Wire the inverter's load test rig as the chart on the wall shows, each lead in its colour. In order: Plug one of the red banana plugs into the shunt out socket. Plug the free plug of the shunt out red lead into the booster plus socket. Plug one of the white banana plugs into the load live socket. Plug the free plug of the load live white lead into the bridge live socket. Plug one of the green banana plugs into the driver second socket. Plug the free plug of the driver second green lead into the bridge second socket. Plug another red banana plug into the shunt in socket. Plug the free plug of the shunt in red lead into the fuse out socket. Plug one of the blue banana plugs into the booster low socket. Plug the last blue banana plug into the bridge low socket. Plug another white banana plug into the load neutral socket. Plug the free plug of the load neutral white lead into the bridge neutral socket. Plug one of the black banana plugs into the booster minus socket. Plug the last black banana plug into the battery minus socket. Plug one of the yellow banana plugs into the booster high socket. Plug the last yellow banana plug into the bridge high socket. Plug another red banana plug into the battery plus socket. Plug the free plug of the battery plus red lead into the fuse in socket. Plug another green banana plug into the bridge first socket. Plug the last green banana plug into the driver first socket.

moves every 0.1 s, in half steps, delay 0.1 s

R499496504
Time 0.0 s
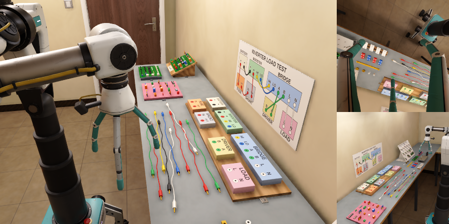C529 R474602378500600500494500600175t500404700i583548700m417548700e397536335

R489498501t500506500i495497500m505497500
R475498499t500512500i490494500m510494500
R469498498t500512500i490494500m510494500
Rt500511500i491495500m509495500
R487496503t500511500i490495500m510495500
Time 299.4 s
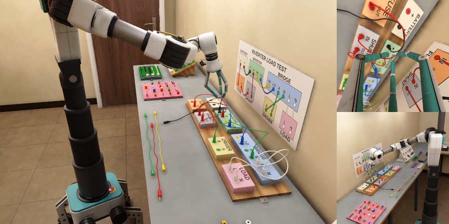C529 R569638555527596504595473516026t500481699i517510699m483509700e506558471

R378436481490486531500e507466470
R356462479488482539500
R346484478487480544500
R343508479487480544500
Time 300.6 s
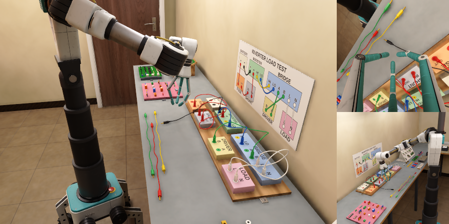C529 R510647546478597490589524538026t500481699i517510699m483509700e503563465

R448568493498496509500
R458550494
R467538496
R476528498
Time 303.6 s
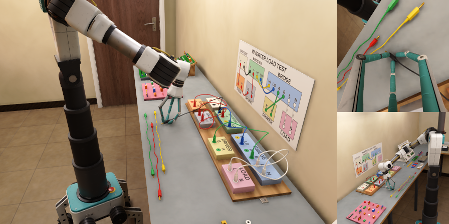C529 R499671545472595487586531539021t500483699i515508699m485509699e497574470

Rt500499501
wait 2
R496506499493500512500t500498501i496498500m504498500
R496510499488500524500
R496512499483500533500m504498500
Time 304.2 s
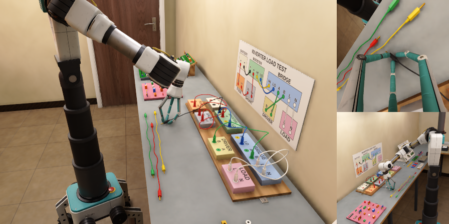C529 R498671544471595486586532539019t500484699i514508699m486508699e497574470

R494512501485500534500i501501500m504498500
R491510498488500527500t500501500i500501500m500501500
Rt500509497i492497498m508497498
R491506498t500517494i482491494m517493494
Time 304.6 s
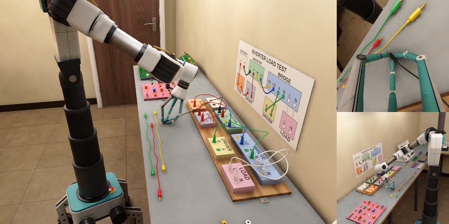C529 R498671544457588480580547536015t500482700i511505698m490504699e498575479

Rt500521492i476488490m524488490
R494500498t500518493
R496494499i477488489m524489489
R496484499t500516495
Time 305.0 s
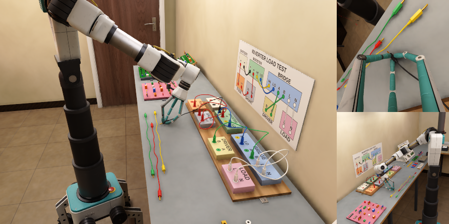C529 R497671544453585478578552536009t500487697i509505698m491504698e498575481

R496472499
R496460499
R497454500t500512496i476488489m525488489
R499462502
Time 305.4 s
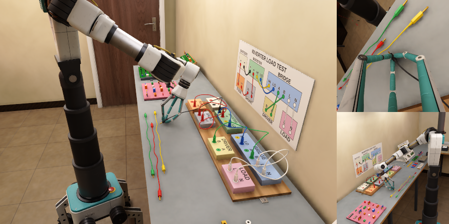C529 R497669544453585478578552535007t500490697i509505698m491504698e498574479

hold
R497488500i475488489m525489489
hold
hold
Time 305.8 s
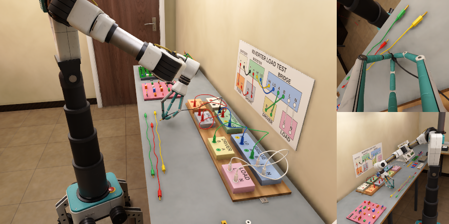C529 R497664544453586478578552535007t500490697i509504698m491504698e499572478

hold
R503472503t500510497i477491491m523491490
R509444508500500497500t500508498i480493492m520493491
R518402513502500491500t500506498i482494493m519494492e525456482
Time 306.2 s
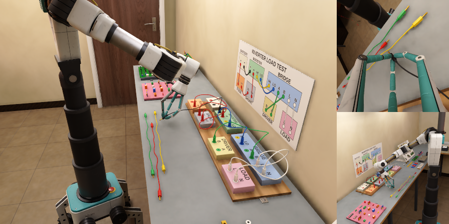C529 R497663544453586478578552535008t500490697i510505698m491504698e499572478

R526372516504502485500t500505498i483495493m517495493e530442473
R537352521506504477500t500505499i484495494m516496494e534430469
R552346528509504471500t500504499i484496494
R578364541511506465500i485496494m515496494
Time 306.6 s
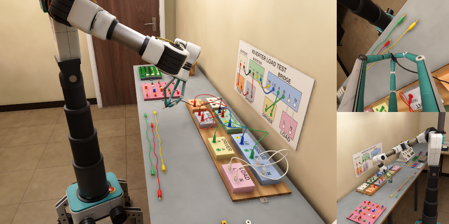C529 R502644546460590481582544536008t500489697i510505698m491505698e503565474

R603392555512506461500t500503499
R624426567514508455500m515497494
R637452573514508449500
R640470575516510443500t500502500e510476535
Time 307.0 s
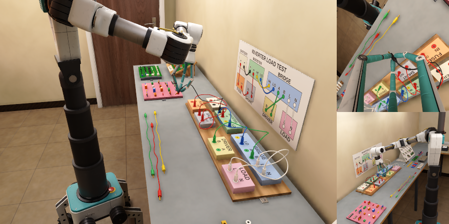C529 R520628555480597488591523535009t500489698i510505698m491505698e507555475

R642480577518510437500m516496494e507484532
R640488575519510433500e502494525
R634500573522510430500e498510524
R621526567522510427500m515496494
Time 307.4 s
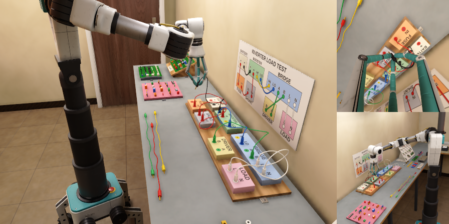C529 R544626567511599497595490530009t500488698i510505698m491505698e509552481

R600556558523510425500i485497494
R571588543521510431500
R543608530519508443500t500502499
R522606518512504461500i484497494e465570505
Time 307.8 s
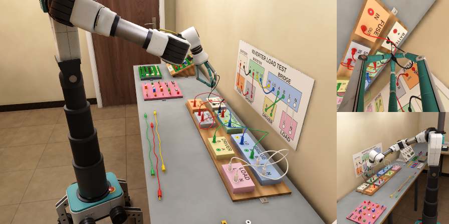C529 R563634576546588506586453521009t500489698i510505698m491505698e507559484

R508596509508502475500e472554508
R503574505t500501500i484497495
R500560503m515497494
R500540503
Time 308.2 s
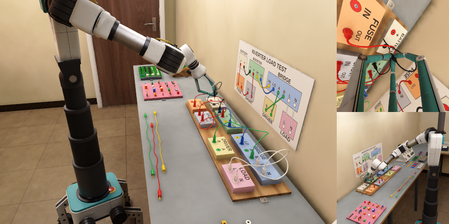C529 R566648578558581508579441518009t500488698i510506698m491505698e502568486

R499530502i484496494m516497494
R499516502t500507498i487493496m512493496
hold
hold
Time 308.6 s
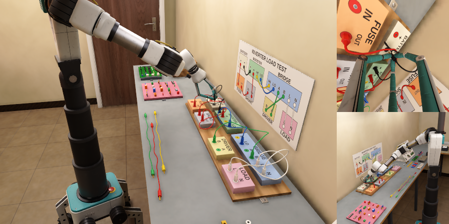C529 R566652578559581508579441518009t500489698i510505698m491505698e500571487

Rt500507498i487493495m514493495
R497498500i486493495
Rt500508498
hold
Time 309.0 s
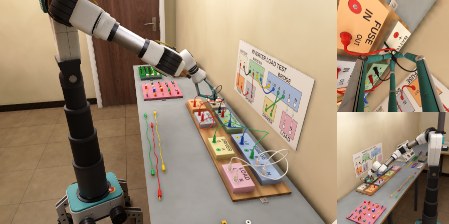C529 R566653578559581509579441518008t500489698i510504699m491504699e500571487

hold
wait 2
R496500502502500504500
R494504501502502510500
R496506502503502513500
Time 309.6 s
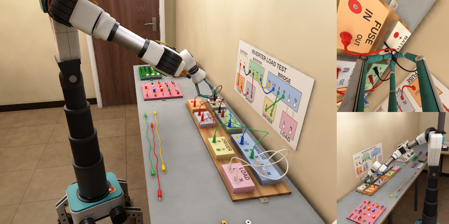C529 R566653578559581509579441518008t500489698i510504699m491504699e500571487

R497508500
R500508500501502506500
R501508498
R500506500
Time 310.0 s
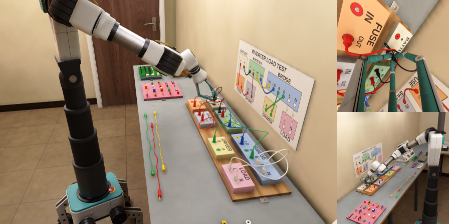C529 R566655578554584509582445516008t500489698i510505699m491504699e500571487

R499506502500500503500
R502502501497500516500
R504500501494500532500
R509494502491500545500
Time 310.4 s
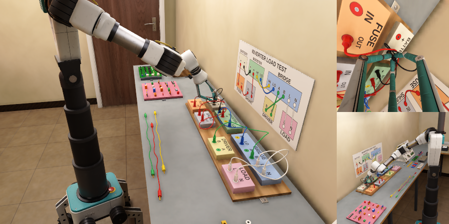C529 R566656578553584509583446516008t500489698i510505699m491504699e500571488

R509494502492500550500
R505496504494500539500
hold
hold
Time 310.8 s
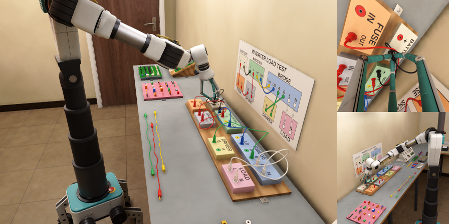C529 R567656578531595505593469518008t500490698i509505699m491504699e502566496

R496498499
hold
hold
R497500500t500515494i476487489m524487489
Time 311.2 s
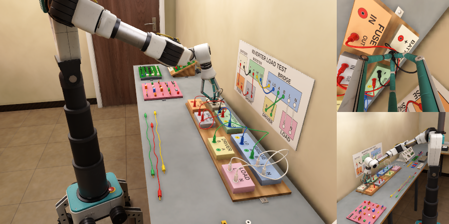C529 R566656578527596504595473518007t500490698i509505699m491504699e502565497

R496502499t500526488i464479480m537480480
R496508499t500528487i461478477m539479477
R496514499m539479477
R496522499e495504509
R496530499
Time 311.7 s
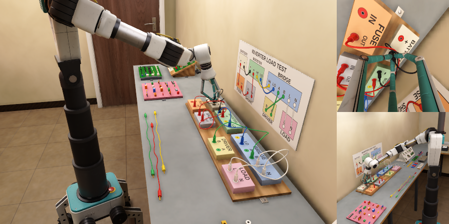C529 R566657578527596505594472518005t500493697i508506699m491504699e502565497

R497534500
R496532499
R496532499
hold
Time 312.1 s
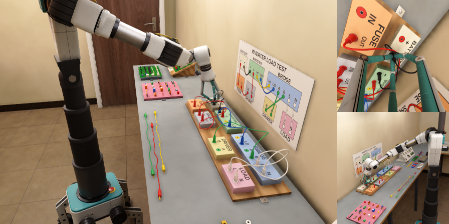C529 R566659578528596505594472518005t500493696i508506699m491505698e502566499

hold
hold
R498510499t500524489
R498502499t500516493i473482485m529484485
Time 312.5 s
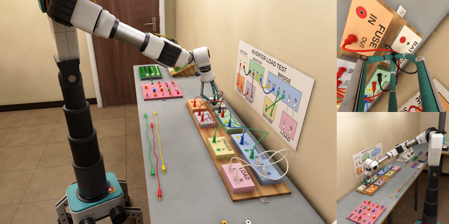C529 R566660578528596505594472518005t500494696i507507698m491505699e501566499

R498498499t500500501i493493496m509496496
R498494499t500489503i507502500m494504500
R496494499t500487504i509504501m492506501
Rt500487503i510504501m491506501
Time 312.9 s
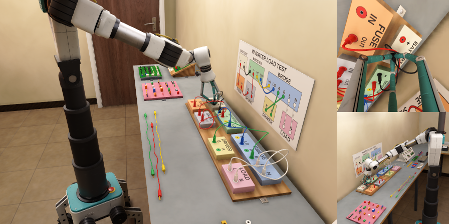C529 R566660578527596504594473518009t500490697i510507698m490505698e501566499

Rt500495501i508503501m495503501
Rt500500499i505502501m499500500
Rt500502499
hold
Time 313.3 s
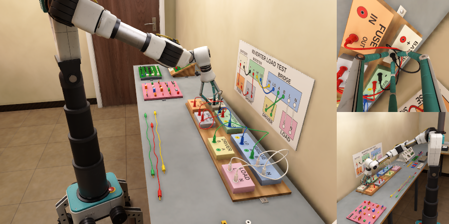C529 R566660578527596504595473518029t500480699i519510699m482510699e502566498

R499494502i500501500
R499482502
R497468500i499500500
R497446500
R497430500i499499501
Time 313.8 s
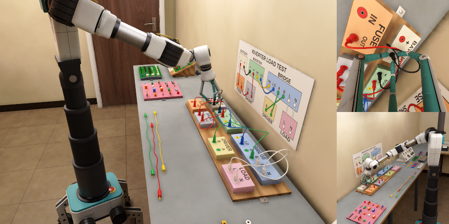C529 R566659578527596504595473518028t500480699i519511699m483510699e502565498

R497422500i498499500e520464483
R497424500
R497434500
R496448499
